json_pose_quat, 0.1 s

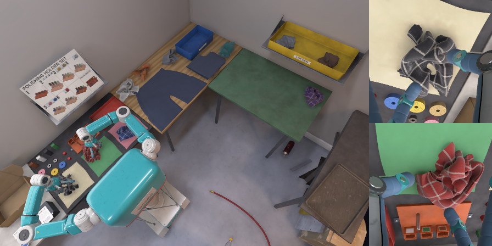R 465 -37 966, 9 8 -99, 71 69 12, 52, tips 0 -32 123, 93 0 111, 0 33 123, -94 0 110. L 427 309 954, -1 1 -100, -86 52 1, 45, tips 0 33 122, 96 0 109, 0 -25 121, -96 0 109. Base. Camera -482 -119 2350, 34 -30 -89, -77 -63 -8
{"right": {"position": [0.465, -0.037, 0.966], "rotation": [0.024, 0.389, 0.919, 0.055], "gripper": 0.052, "thumb": [0.000, -0.032, 0.123], "index": [0.093, 0.000, 0.111], "middle": [0.000, 0.033, 0.123], "ring": [-0.094, 0.000, 0.110]}, "left": {"position": [0.427, 0.309, 0.954], "rotation": [0.002, 0.492, -0.871, -0.005], "gripper": 0.045, "thumb": [0.000, 0.033, 0.122], "index": [0.096, 0.000, 0.109], "middle": [0.000, -0.025, 0.121], "ring": [-0.096, 0.000, 0.109]}, "base": [0.000, 0.000, 0.000]}

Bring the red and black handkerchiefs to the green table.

{"right": {"position": [0.484, -0.023, 0.952], "rotation": [0.032, 0.388, 0.919, 0.066], "thumb": [0.000, -0.033, 0.123], "index": [0.096, 0.000, 0.108], "ring": [-0.097, 0.000, 0.107]}, "left": {"position": [0.437, 0.307, 0.939], "rotation": [0.002, 0.495, -0.869, -0.005], "gripper": 0.046, "thumb": [0.000, 0.033, 0.123], "index": [0.097, 0.000, 0.108], "middle": [0.000, -0.033, 0.123], "ring": [-0.097, 0.000, 0.108]}}
